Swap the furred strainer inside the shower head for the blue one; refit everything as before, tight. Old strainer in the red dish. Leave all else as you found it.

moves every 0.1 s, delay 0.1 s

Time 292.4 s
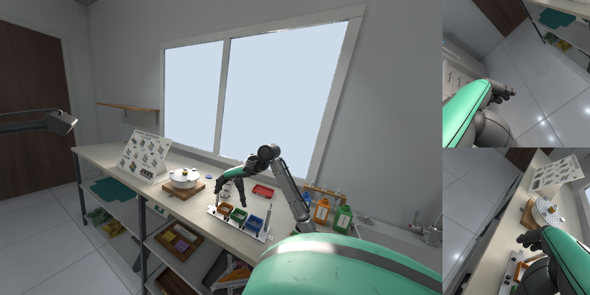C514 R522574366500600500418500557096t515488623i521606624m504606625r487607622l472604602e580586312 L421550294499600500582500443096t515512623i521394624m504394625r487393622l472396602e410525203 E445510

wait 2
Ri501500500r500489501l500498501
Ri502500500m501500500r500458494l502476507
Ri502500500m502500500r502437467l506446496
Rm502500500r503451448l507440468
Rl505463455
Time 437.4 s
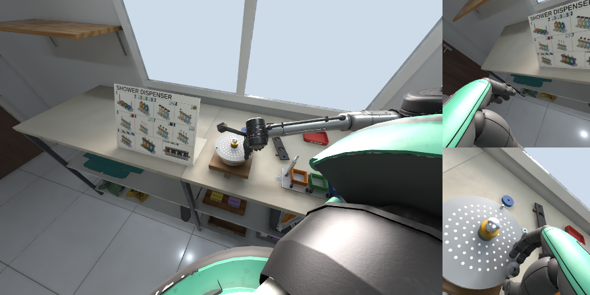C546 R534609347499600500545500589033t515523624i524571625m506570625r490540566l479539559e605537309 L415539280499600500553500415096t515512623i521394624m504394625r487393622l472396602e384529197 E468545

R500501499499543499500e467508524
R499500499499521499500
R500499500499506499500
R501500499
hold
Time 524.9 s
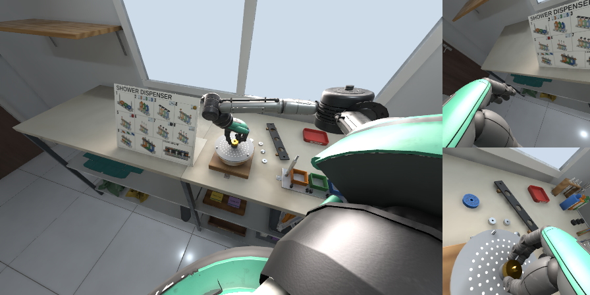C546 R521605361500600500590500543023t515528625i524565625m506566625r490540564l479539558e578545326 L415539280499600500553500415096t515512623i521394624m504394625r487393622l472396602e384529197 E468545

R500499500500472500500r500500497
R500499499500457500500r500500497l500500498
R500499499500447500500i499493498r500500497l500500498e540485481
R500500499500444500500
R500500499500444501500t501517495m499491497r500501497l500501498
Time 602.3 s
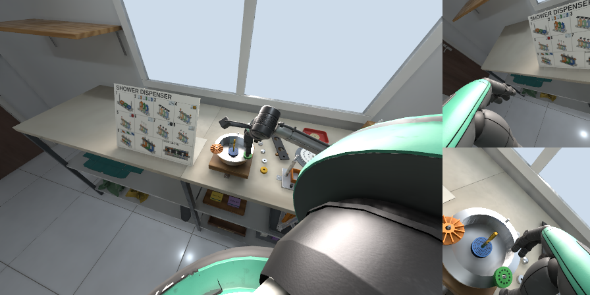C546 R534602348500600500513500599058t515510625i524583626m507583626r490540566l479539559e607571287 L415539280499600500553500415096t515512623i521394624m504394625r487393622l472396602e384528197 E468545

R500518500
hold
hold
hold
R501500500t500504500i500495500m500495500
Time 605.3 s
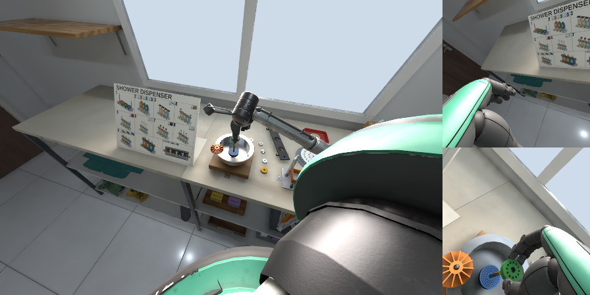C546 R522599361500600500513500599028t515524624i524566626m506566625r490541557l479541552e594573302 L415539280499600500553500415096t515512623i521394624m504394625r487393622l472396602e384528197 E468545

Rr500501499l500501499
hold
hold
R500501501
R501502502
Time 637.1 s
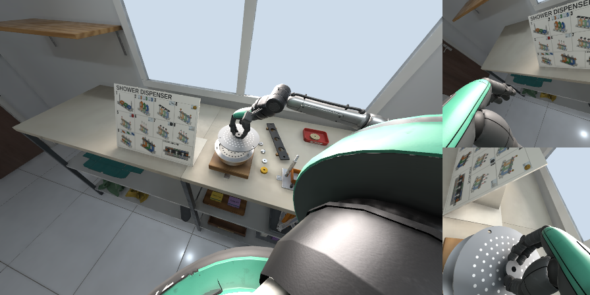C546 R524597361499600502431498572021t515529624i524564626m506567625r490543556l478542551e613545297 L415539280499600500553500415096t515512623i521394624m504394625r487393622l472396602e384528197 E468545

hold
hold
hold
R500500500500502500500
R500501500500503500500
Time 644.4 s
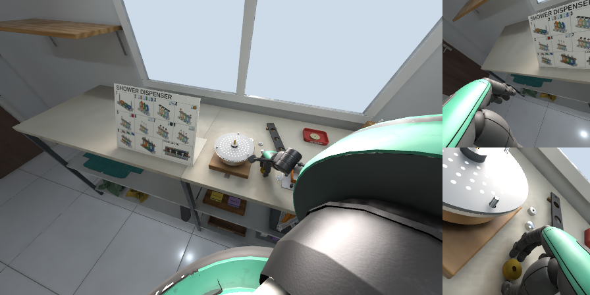C546 R556632344500600500510500599036t515521624i523570625m507572625r490540566l479539560e609577254 L415539280499600500553500415096t515512623i521394624m504394625r487393622l472396602e384528197 E468545

Rt500504500i500496500m500495500
Rt500505500i500495500m500495500
Rt500505500i500496500m500495500
Rt500502500i500495500m500498500
Rt500505498i500498499
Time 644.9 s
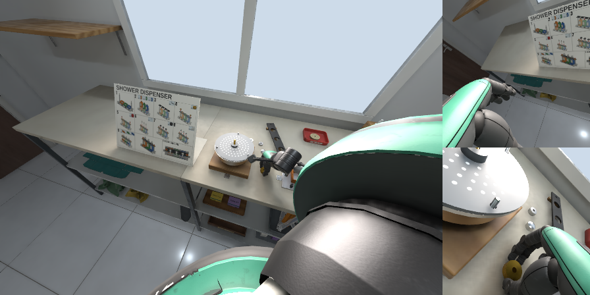C546 R556632344500600500510500599026t515525625i524564625m507566625r490540566l479539560e609577255 L415539280499600500553500415096t515512623i521394624m504394625r487393622l472396602e384528197 E468545

Rt501513497i499496499m499495498r500500498l500500498
Rt502520494i499493497m499492496r500500497l501500497
Rt501515496i499494498m500494497
Ri499493498m500493498r500500497l501501497
R500494500t501513497r500500497
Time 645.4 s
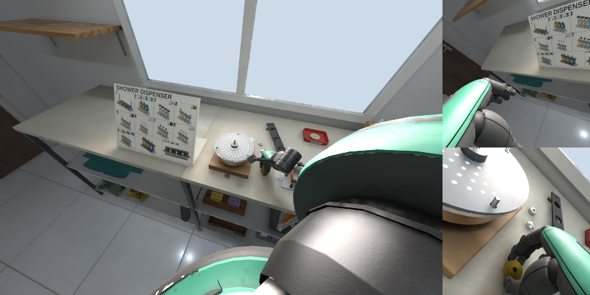C546 R556633344500600500510500599022t515527624i524563625m506565625r490540563l479539557e609577254 L415539280499600500553500415096t515512623i521394624m504394625r487393622l472396602e384528197 E468545

R500485500l500500498
R500477500m500492497r500500497l500500498
R500474500
R500474500t501516496m500491496r500501497l500501498e505494505
R500474500t501518495i499493498l500501498e505494506
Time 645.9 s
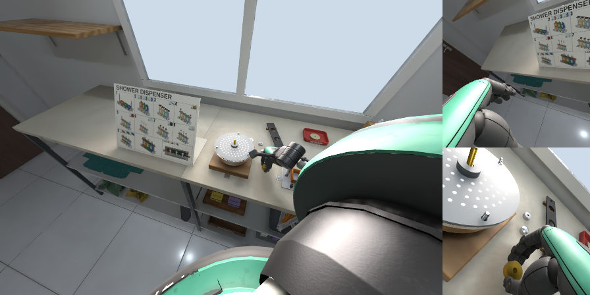C546 R556625344500600500510500599022t515527624i524562625m506565625r491540559l479540554e610576255 L415539280499600500553500415096t515512623i521394624m504394625r487393622l472396602e384528197 E468545

R496468503t502520494i499492497m499490496r499501498e503496513
R488457507r499501499l500501499e500499525
R478450512l500501499e498498543
R469452515i498492498r500502499e495495557
R461462518e491489567
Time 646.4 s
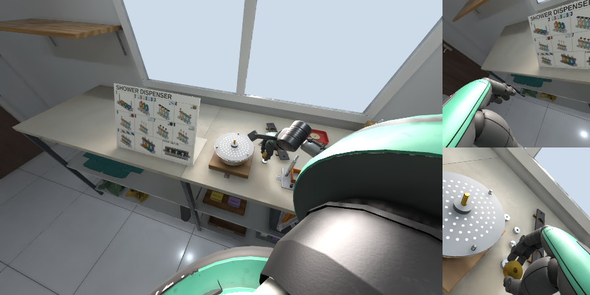C546 R551606346500600500510500599021t515528624i524562625m506565625r490541557l478542551e611574265 L415539280499600500553500415096t515512623i521394624m504394625r487393622l472396602e384528197 E468545

R454473522e487480573
R460484520500497500500e489473560
R474492514500490500500e496479532
R486497507500484500500
R492499503500480501500t500518494
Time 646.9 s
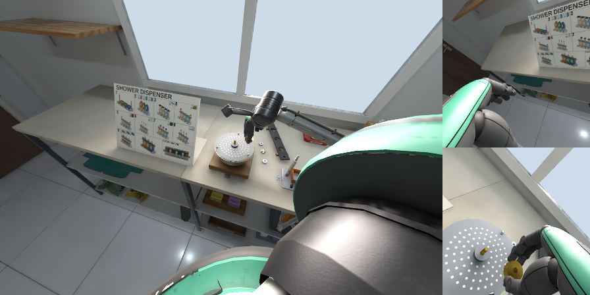C546 R533594355501600500505500600021t516528624i523562625m506565625r490543556l478542551e607564293 L415539280499600500553500415096t515512623i521394624m504394625r487393622l472396602e385528197 E468545

R495499502500480501500
R495500502500479501500
R495500502500479500500
R495500502500479500500
R495500502500480500500m500489495
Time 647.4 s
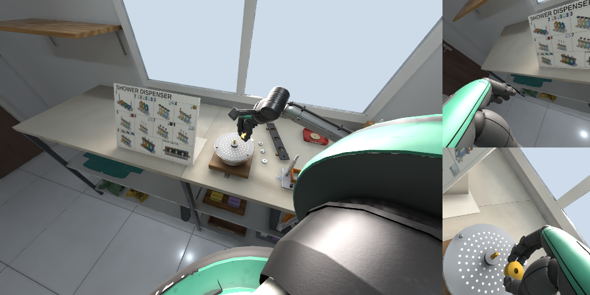C546 R530594357500600500470500595020t516528624i523561625m505565625r490543556l478542551e609563291 L415539280499600500553500415096t515512623i521394624m504394625r487393622l472396602e384528197 E468545

R495499502500480501500
R495499503500480501500
R496500503500480500500
R496500503501479500500
R495500502500479500500t499518495
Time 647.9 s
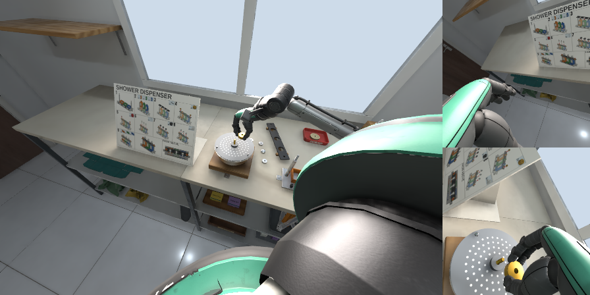C546 R527594358500600500438500579020t516528624i523561625m505565625r490543556l478542551e610562291 L415539280499600500553500415096t515512623i521394624m504394625r487393622l472396602e384528197 E468545

R495500502500480500500
R496500502500480500500
R496500503500480500500
R495500503500479500500
R495500503500480500500
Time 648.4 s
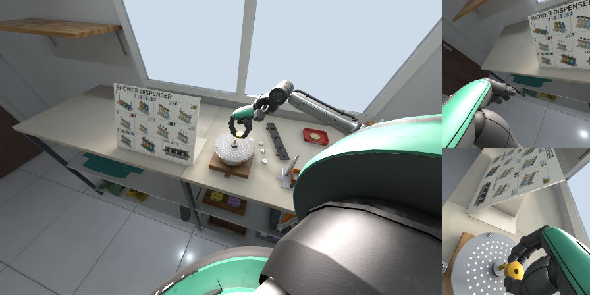C546 R525594359500600500414500552020t514528624i523561625m505565625r490543556l478542551e610558295 L415539280499600500553500415096t515512623i521394624m504394625r487393622l472396602e384528197 E468545

R496500502500480500500
R496501502500480500500
R496501502500479500500
R496502502500479500500
R497503501500479500500
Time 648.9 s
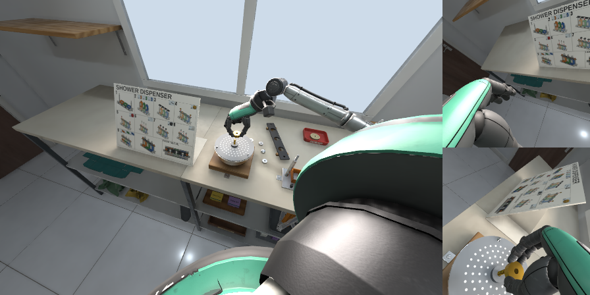C546 R522595360500600500402500518020t514528624i523561625m505565625r490543556l478542551e606555302 L415539280499600500553500415096t515512623i521394624m504394625r487393622l472396602e384528197 E468545

R498504501500480500500
R500504500500480500500
R500504500500480500500
R500504500500479500500
R500503500500479500500
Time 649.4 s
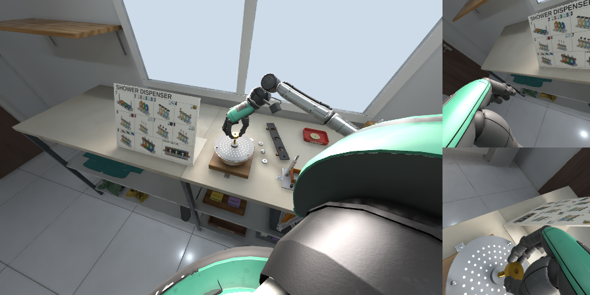C546 R522597361500600500402500478020t514528624i523561625m505565625r490543556l478542551e597561308 L415539280499600500553500415096t515512623i521394624m504394625r487393622l472396602e384528197 E468545

R500503500500480500500e484503511
R500503499500480499500
R500502500500480499500
R500502499499484499500
R500500500500491500500
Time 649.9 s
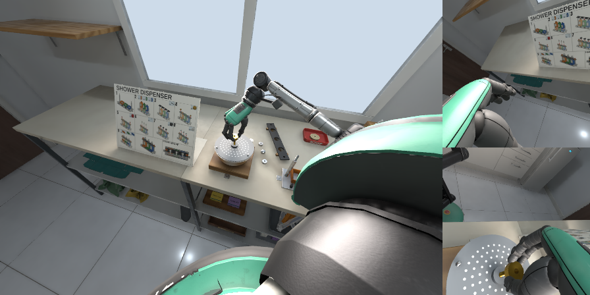C546 R521599361500600500414500448020t514528624i523561625m505565625r490543556l478542551e590563312 L415539280499600500553500415096t515512623i521394624m504394625r487393622l472396602e384529197 E468545

R500500500500497500500
hold
hold
R502499498e506496499
R504500496
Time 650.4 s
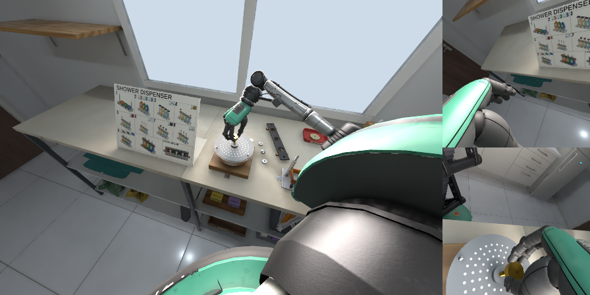C546 R521599361500600500419500441020t514528624i523561625m505565625r490543556l478542551e588564314 L415539280499600500553500415096t515512623i521394624m504394625r487393622l472396602e384529197 E468545

hold
hold
hold
hold
R500501500
R500503500
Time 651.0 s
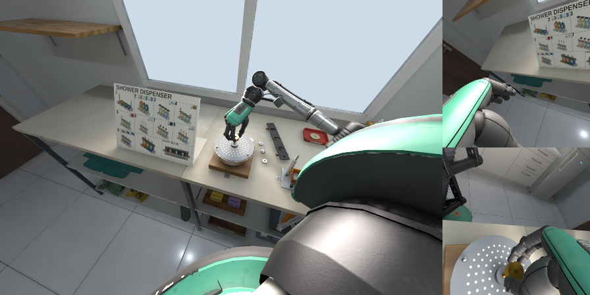C546 R522599360500600500419500442020t514528624i523561625m505565625r490543556l478542551e590562313 L415539280499600500553500415096t515512623i521394624m504394625r487393622l472396602e384528197 E468545

R500506500
R500506500
R500504499
hold
R500500500
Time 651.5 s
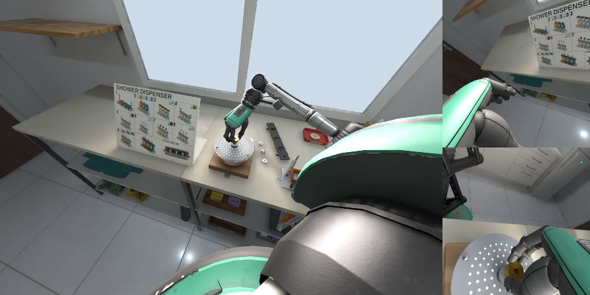C546 R522601360500600500419500442020t514528624i523561625m505565625r490543556l478542551e590563313 L415539280499600500553500415096t515512623i521394624m504394625r487393622l472396602e384528197 E468545

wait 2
R500503500
R500507500
R500509499
R500509499
hold
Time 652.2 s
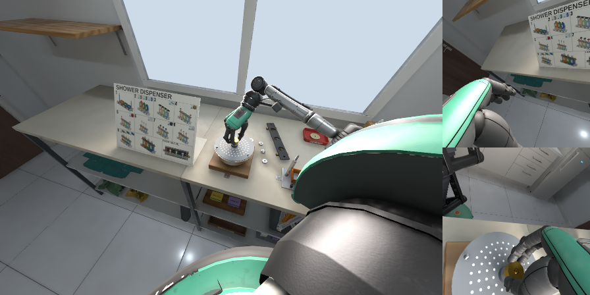C546 R522603360500600500419500442020t514528624i523561625m505565625r490543556l478542551e590564312 L415539280499600500553500415096t515512623i521394624m504394625r487393622l472396602e384528197 E468545

R500502500
hold
hold
R500500500500508500500t500520494m501488495
R500500500500519500500
R500500500500536500500t501520494
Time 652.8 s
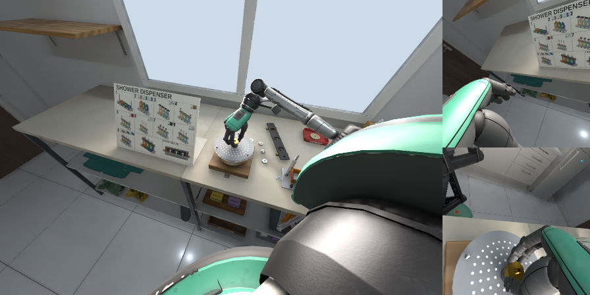C546 R522605360500600500415500447020t513528624i523560625m507566625r490543556l478542551e593563310 L415539280499600500553500415096t515512623i521394624m504394625r487393622l472396602e384528197 E468545

R500500501501549500500
R501500501501555500500
R501500502501555500500
R500500502501552501500t503518495i499492497m498485495e523466486
R500500501501548501500
